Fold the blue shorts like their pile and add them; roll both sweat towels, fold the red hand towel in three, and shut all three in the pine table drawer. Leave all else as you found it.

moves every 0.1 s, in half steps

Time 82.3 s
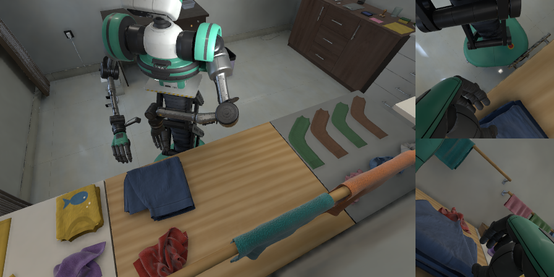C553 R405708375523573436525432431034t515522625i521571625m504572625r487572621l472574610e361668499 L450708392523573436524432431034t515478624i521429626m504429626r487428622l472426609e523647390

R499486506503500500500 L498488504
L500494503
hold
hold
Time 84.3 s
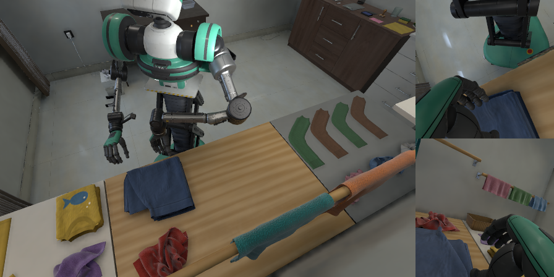C553 R401700370534571438483440422050t515514625i521579625m504579625r487580621l472581610e374674502 L454700379525584452551447433050t515486624i521421626m504421626r487420622l472418609e534643391

R489484486510522470500 L509482461509480513500
R489484486510520470500 L510482463509480513500
R489484486509520471500 L510482463508480511500
R491484484509520471500 L510482463510480510500
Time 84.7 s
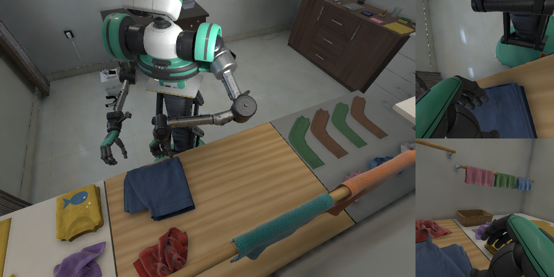C553 R399697367540567438459452422050t515514625i521579625m504579625r487580621l472581610e386678501 L456697371524589462565456438050t515486624i521421626m504421626r487420622l472418609e538641392

R491486484509520471500e557514486 L508484464511480512500
R491484484509522471500e547510483 L507484465509480513500
R491484484510522470500e541508482 L507484465508480511500
R492486486510520470500e539508479 L507484465508480511500
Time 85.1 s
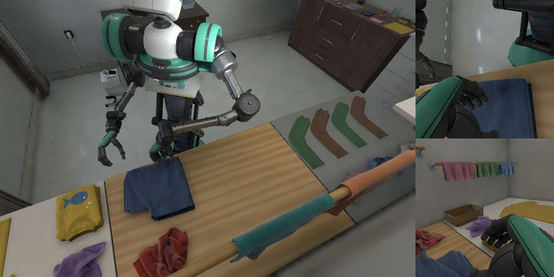C553 R398694364545562435439469428050t515514625i521579625m504579625r487580621l472581610e397681497 L458693364521594472577467446050t515486624i521421626m504421626r487420622l472418609e541640393

R492486486509520471500e536508478 L505486466508480511500
R492486486509520471500e532506476 L505486466509480513500
R492486486510520470500e528504474 L506484468511480512500
R494488485510520470500e525504474 L506486468510480510500
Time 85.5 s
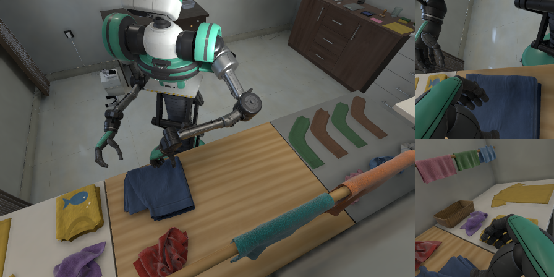C553 R396691361548557433425486435050t515514625i521579625m504579625r487580621l472581610e404682492 L459691358516597480586476454050t515486624i521421626m504421626r487420622l472418609e542639394

R494488485509522471500e521504472 L505486469508480511500
R494488485509522471500e517504473 L504486472508480511500
R495488486510520470500e514502472 L503486473509478513500
R495490486510520470500e510502470 L503488473509480513500
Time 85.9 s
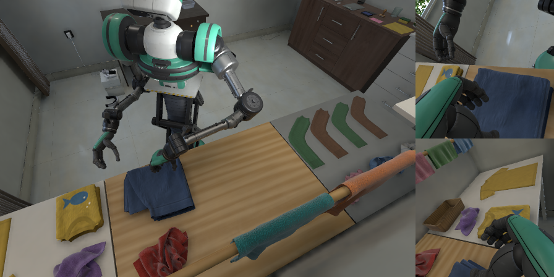C553 R395688358549550429415511449050t515514625i521579625m504579625r487580621l472581610e407683487 L459688351510599491594488469050t515486624i521421626m504421626r487420622l472418609e543639394

R495490486509520471500e507502470 L504488475508480511500
R498492487510520470500e505502469 L502490476510480510500
R498490487510518473500e500502470 L501490477509480513500
R497490485504512482500e492502479 L502490479512478516500
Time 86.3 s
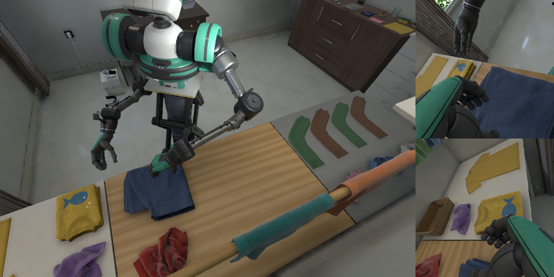C553 R394686354548545425413532463050t515514625i521579625m504579625r487580621l472581610e408683480 L459686347502600499598498482050t515486624i521421626m504421626r487420622l472418609e544640395

R497492485498506491500e483502487 L503490478514476519500
R498490487493500498500e476502495 L503490478515476521500
R498490487490498500500e473502497 L502492479515476521500
R497492485491498502500e472502499 L502492479517476523500
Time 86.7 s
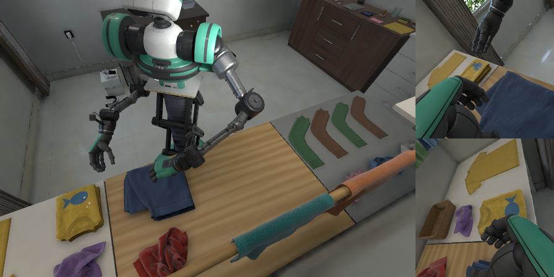C553 R394684351549540422413534464050t515514625i521579625m504579625r487580621l472581610e404683479 L459684342486599509599514501050t515486624i521421626m504421626r487420622l472418609e545641397

R497492485491496502500e472500499 L502492479517476523500
R498492487491496502500e472500499 L501492477515474524500
R499492486490498500500e473500497 L499492478517474523500
R499492486490498500500e475500496 L499494481517476523500
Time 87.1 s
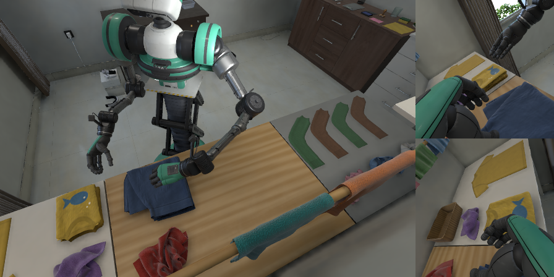C553 R393682348550535421414531460050t515514625i521579625m504579625r487580621l472581610e398684478 L459682338468593516593529521050t515486624i521421626m504421626r487420622l472418609e547644399

R498492487491498502500e475498496 L497492480517476523500
R498492487491498502500e475498496 L497494480517474523500
R498492484491496502500e474498495 L497494480515474524500
R499492486491496502500e475498493 L499494481515476524500
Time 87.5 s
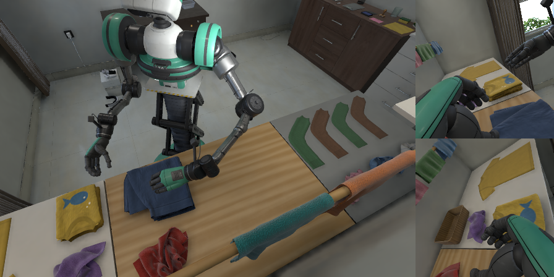C553 R393681345551531420415528456050t515514625i521579625m504579625r487580621l472581610e393683477 L457680334449584519582540542050t515486624i521421626m504421626r487420622l472418609e547648402

R498492487490498503500e476498495 L496494481517476523500
R499494486490498503500e478496494 L494494482517476523500
R499494486491498502500e480496493 L494496482517476523500
R499492486490498500500e480496490 L494494482517474523500
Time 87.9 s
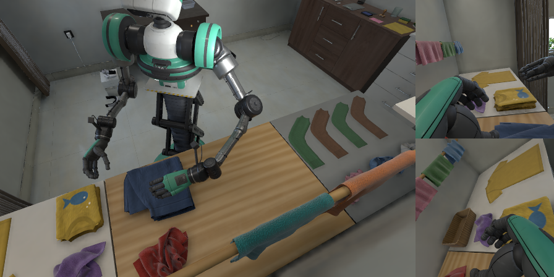C553 R393679342552526419415523453050t515514625i521579625m504579625r487580621l472581610e388682475 L456678329433572518565546560050t515486624i521421626m504421626r487420622l472418609e547651405

R498494484490498500500e481496491 L493496483517474523500
R498492484491496502500e487496489 L491496484515476524500
R499494486491496502500e494498489 L491496484515476524500
R499494486491498502500e498500491 L491498484517474523500
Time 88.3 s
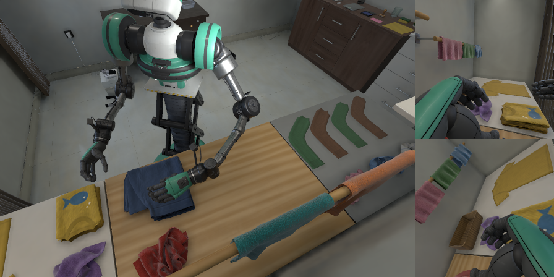C553 R392677338554520418416519449050t515514625i521579625m504579625r487580621l472581610e385682473 L453677326419557512545547576050t515486624i521421626m504421626r487420622l472418609e546656408

R501494484491498502500 L491496484517474523500
R501492484491498502500 L489496486517476523500
R499496486491498502500 L488498487517476523500
R499494486491498502500 L486498488517474523500
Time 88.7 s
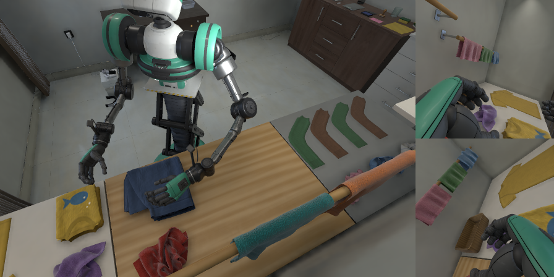C553 R393676335555516418416515447050t515514625i521579625m504579625r487580621l472581610e385682471 L451676322410544504525543586050t515486624i521421626m504421626r487420622l472418609e544661412

R501494484491498502500 L486498488517474523500
R501496484490498500500 L486498488517476523500
R501498484490498500500 L486498488517476523500
R501496484491498502500 L484498489515474524500
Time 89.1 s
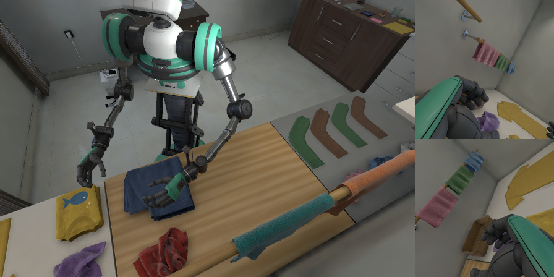C553 R393675331556510418417510445050t515514625i521579625m504579625r487580621l472581610e385681468 L448675319404527490499533594050t515486624i521421626m504421626r487420622l472418609e540666416

R502496486491496502500 L483498490515474524500
R502496486491496502500 L481498491517476523500
R501496484491498502500 L481498491515476521500
R503496483491498502500 L480500493517474523500
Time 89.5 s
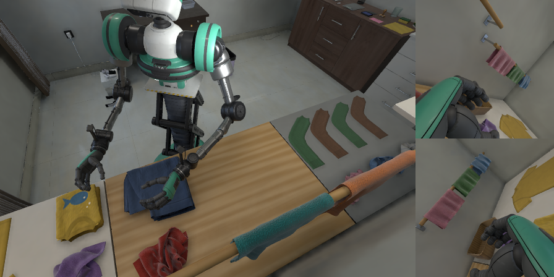C553 R393674328558506419418506442050t515514625i521579625m504579625r487580621l472581610e385681465 L444674316404513474477520595050t515486624i521421626m504421626r487420622l472418609e533671420

R504498485491498502500 L481500494517474523500
R503498488491498502500 L482500496514478519500e448526524
R502498489493498500500 L485500496513480518500
R503498490 L488500497509486513500
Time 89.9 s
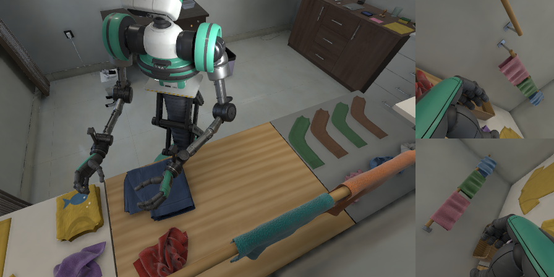C553 R394673325559501419419501441050t515514625i521579625m504579625r487580621l472581610e385680462 L440674314409503459460505591050t515486624i521421626m504421626r487420622l472418609e522677424

R502498493497500500500 L490500497507490510500
L496500498504494505500
R500500500498500501500
hold
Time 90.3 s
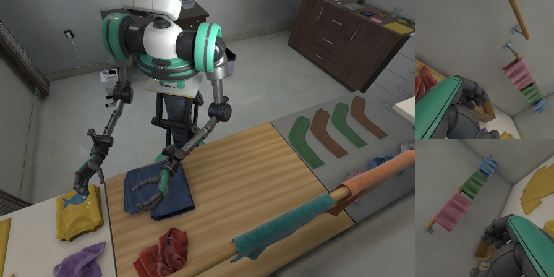C553 R394673324559500419419500441050t515514625i521579625m504579625r487580621l472581610e386680461 L439673314411500455455500589050t515486624i521421626m504421626r487420622l472418609e518678426

hold
R500500500
hold
B500501503
B501503512
B501507525
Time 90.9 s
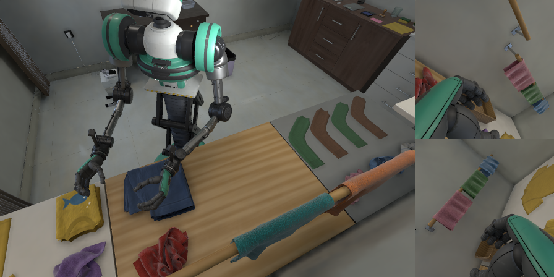C553 R396673323560500420420500440050t515514625i521579625m504579625r487580621l472581610e387680460 L441673313411500454454500589050t515486624i521421626m504421626r487420622l472418609e519678427

B502511539
B502514550
B502517560
B502519568
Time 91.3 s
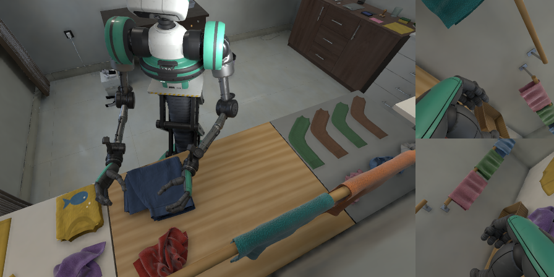C553 R422674314571500430430500429050t515514625i521579625m504579625r487580621l472581610e394680449 L469673311419500442442500581050t515486624i521421626m504421626r487420622l472418609e530678434

B503520574
B503521577
B502522578
B502521576
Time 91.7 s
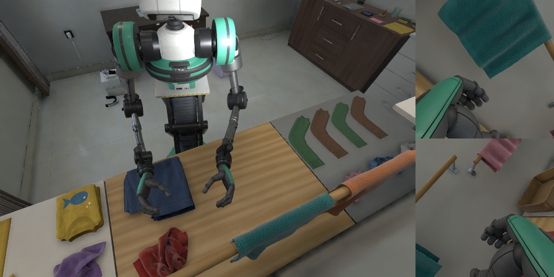C553 R460673308583500445445500417050t515514625i521579625m504579625r487580621l472581610e408680433 L506673314431500427427500569050t515486624i521421626m504421626r487420622l472418609e544678449

B502519571
B502517564
B502515555
B502512544
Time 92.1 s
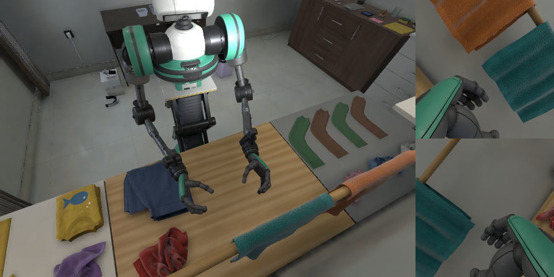C553 R504673311593500464464500407050t515514625i521579625m504579625r487580621l472581610e423680422 L548673327449500414414500551050t515486624i521421626m504421626r487420622l472418609e554678464

B502509532
B501505519
hold
hold
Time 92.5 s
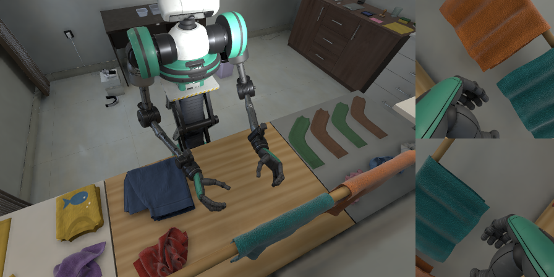C553 R517673313596500470470500404050t515514625i521579625m504579625r487580621l472581610e429680419 L559674332455500411411500545050t515486624i521421626m504421626r487420622l472418609e556678469

hold
hold
hold
hold
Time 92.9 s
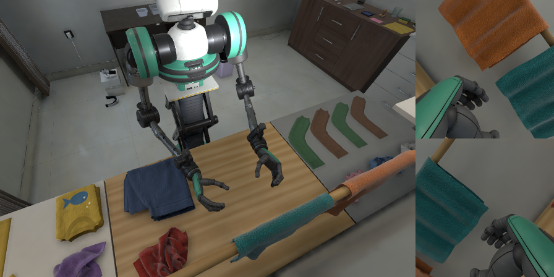C553 R516673313595500470470500405050t515514625i521579625m504579625r487580621l472581610e428680419 L558673331455500411411500545050t515486624i521421626m504421626r487420622l472418609e556678469

R500498500 L500498500
Re499506498 Le508504501
Re498514497 Le516508501
Re496520495 Le523514501
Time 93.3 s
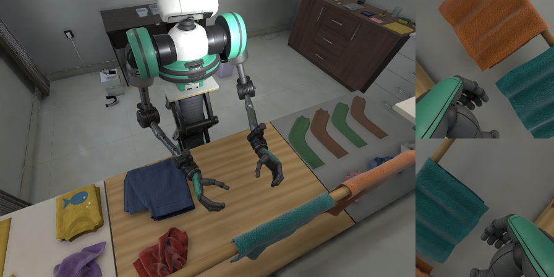C553 R516673313595500470470500405050t515514625i521579625m504579625r487580621l472581610e428681419 L558673332455500411411500545050t515486624i521421626m504421626r487420622l472418609e557679469

Re496524495 L500496500e526516498
R501496502e495528494 Le529518499
Re496532491 Le532522496
R500496500e496536491 L500496500e534524495
